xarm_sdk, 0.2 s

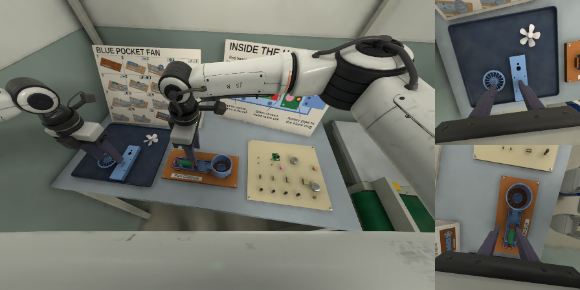R 406 79 72, 1 1 -100, -99 13 -1, 46. L 400 383 45, 0 0 -100, -15 -99 0, 62. Base. Head 0 55. Camera 142 0 493, 57 0 -82, 0 -100 0
right.set_servo_cartesian([406.4, 78.7, 71.8, -179.7, 0.3, -97.3])
right.set_gripper_position(303)
left.set_servo_cartesian([399.8, 382.7, 44.8, 179.8, 0.1, -8.7])
left.set_gripper_position(411)
base.move(0.0, 0.0, 0.0)
head.move(0.0, 55.0)

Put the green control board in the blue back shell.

right.set_servo_cartesian([411.4, 12.7, 74.5, -180.2, -0.1, -96.9])
left.set_servo_cartesian([399.7, 382.7, 44.8, 179.8, 0.1, -8.7])
